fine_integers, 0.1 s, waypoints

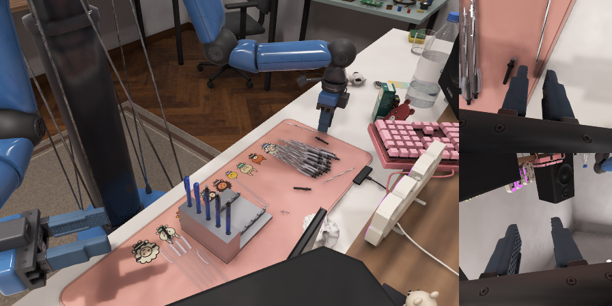R 465 -297 986, 50 87 0, -87 50 0, 40. L 470 416 789, 0 0 -100, -18 98 0, 22. Base. Camera 792 -404 1375, -50 58 -64, 76 65 1
46493,-29718,98579,-8109,14153,8181,4002,46981,41589,78852,-2781,31274,-47,2197,0,0,0

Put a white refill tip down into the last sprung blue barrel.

46495,-29720,98581,-8133,14284,8157,4002,47035,41531,77805,-2757,31263,-58,1397,40,34,0
